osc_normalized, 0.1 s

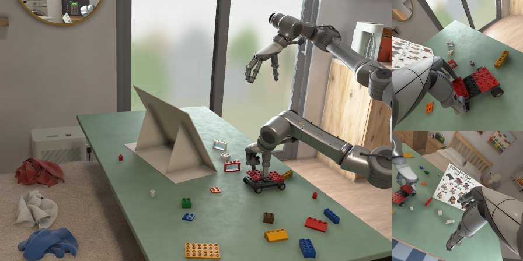R 495 -442 334, 0 0 -100, 100 0 0, 104, tips 9 -10 133, 25 112 135, 7 113 135, -11 113 131. L 642 -169 62, -7 -2 -100, -3 100 -2, 33, tips 14 -17 126, 16 -84 127, 7 -48 68, -11 -47 60. Base. Camera 1433 1097 749, -37 -86 -34, -93 37 6

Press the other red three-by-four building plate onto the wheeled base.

[0.000, 0.000, 0.000, 0.000, 0.000, 0.000, -1.00, 0.000, 0.000, 0.000, 0.000, 0.000, 0.000, 0.000, 0.000, 0.000, 0.000, 0.000, 0.000, 0.006, 0.001, -0.015, 0.000, -0.001, -0.006, 0.65, 0.000, 0.000, 0.000, 0.000, 0.000, 0.000, 0.000, 0.000, 0.000, 0.000, 0.000, 0.000, 0.000, 0.000, 0.000]
